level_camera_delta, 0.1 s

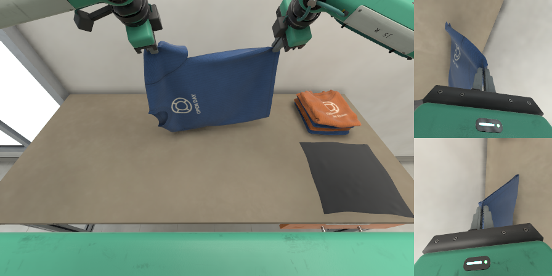R 216 233 541, -1 80 60, 21 58 -78, 4. L -147 205 472, -1 81 59, -22 -58 79, 4. Base. Head 0 52. Camera 1408, 0 79 61, 100 0 0

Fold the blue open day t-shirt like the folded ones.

R500500500499501500502 L500500500500500500502 B500500500
